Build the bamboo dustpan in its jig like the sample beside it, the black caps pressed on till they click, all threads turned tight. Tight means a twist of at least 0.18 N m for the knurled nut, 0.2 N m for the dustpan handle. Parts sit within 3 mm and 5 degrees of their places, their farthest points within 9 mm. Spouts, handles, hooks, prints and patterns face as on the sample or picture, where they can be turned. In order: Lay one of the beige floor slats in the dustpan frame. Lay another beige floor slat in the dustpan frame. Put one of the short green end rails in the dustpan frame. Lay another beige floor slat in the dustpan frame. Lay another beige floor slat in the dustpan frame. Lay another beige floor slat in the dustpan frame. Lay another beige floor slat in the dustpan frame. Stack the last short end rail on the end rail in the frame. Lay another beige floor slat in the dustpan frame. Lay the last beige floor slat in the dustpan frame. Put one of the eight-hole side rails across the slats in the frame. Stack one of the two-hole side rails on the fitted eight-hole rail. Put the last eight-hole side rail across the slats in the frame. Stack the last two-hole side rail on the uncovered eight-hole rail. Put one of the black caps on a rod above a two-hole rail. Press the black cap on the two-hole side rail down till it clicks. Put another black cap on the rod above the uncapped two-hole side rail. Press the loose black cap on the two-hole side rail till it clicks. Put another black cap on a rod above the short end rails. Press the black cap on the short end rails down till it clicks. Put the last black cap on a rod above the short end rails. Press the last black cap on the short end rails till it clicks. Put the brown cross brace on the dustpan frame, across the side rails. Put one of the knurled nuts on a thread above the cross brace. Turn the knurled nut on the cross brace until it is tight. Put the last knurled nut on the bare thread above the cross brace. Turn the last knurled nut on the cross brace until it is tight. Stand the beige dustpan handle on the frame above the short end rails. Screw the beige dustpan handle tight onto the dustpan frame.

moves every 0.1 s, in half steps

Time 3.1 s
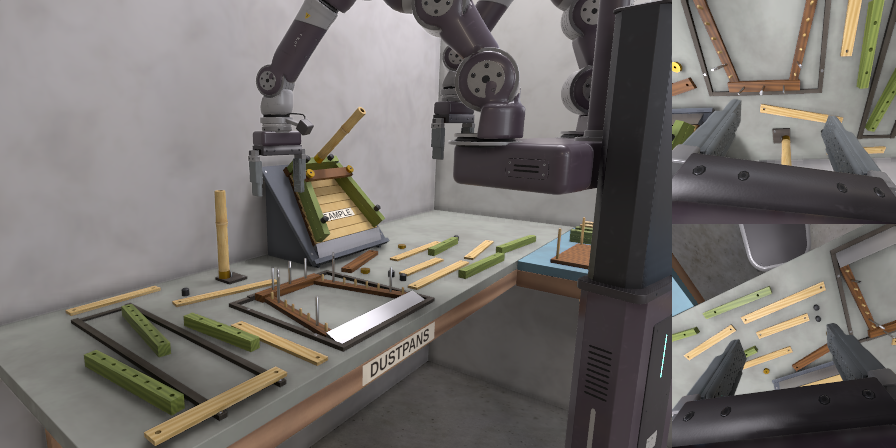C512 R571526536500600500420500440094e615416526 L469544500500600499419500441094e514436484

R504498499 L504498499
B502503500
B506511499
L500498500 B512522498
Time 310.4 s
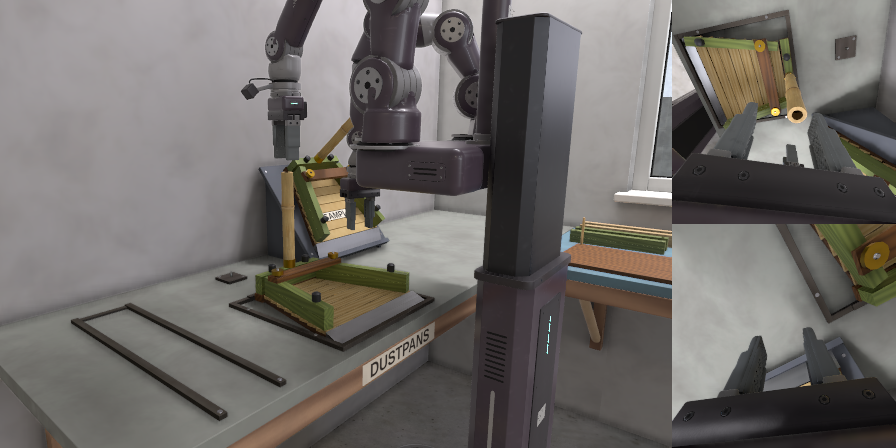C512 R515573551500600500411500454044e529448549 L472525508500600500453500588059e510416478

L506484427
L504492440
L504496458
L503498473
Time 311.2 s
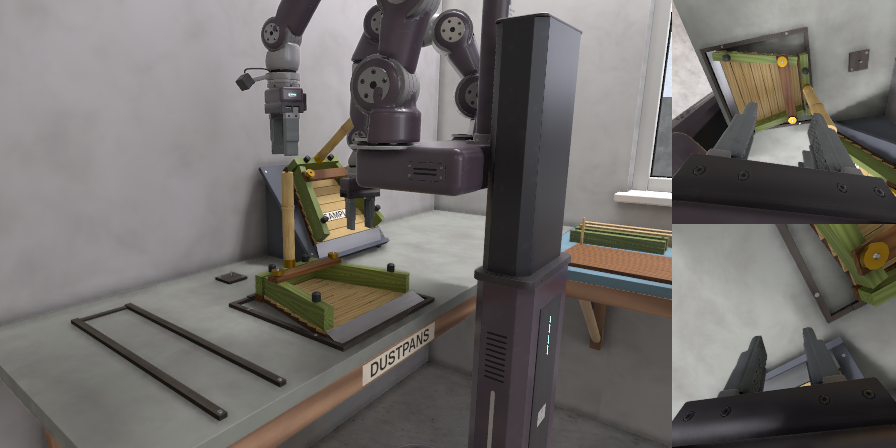C512 R515573551500600500411500454044e529448549 L473522494500600500453500588059e516415472

L502500500
hold
hold
hold
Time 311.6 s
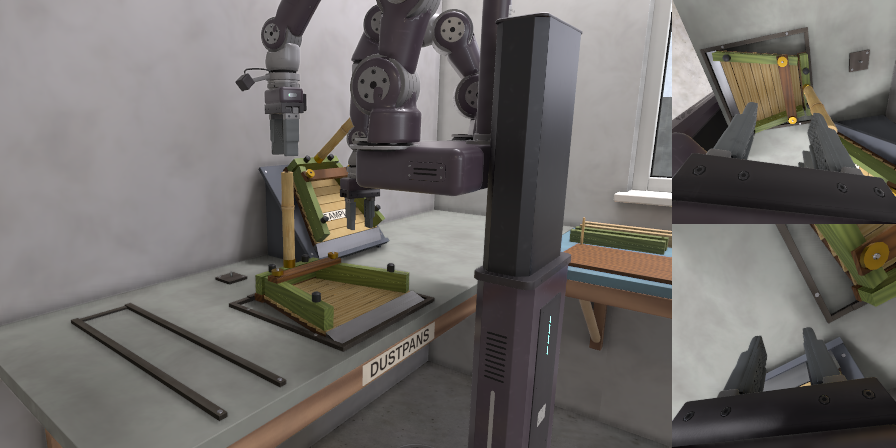C512 R515573551500600500411500454044e529448549 L473522494500600500453500588059e516415472

L502498500
hold
hold
hold
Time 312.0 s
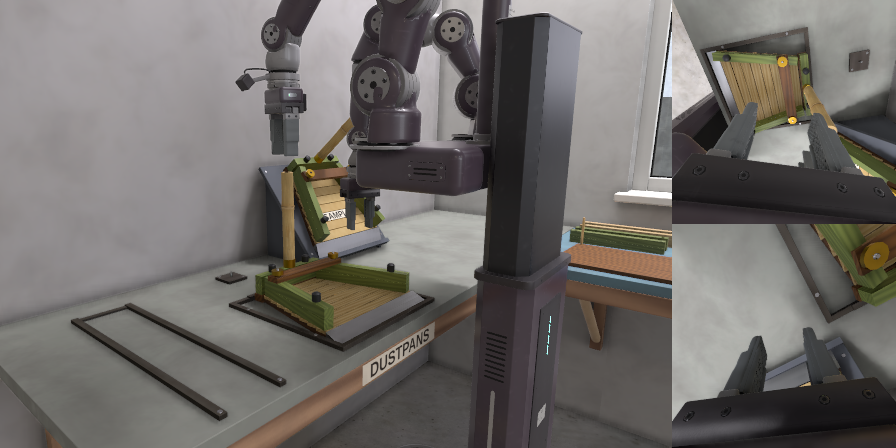C512 R515573551500600500411500454044e529448549 L473522494500600499453500588059e516415472

done
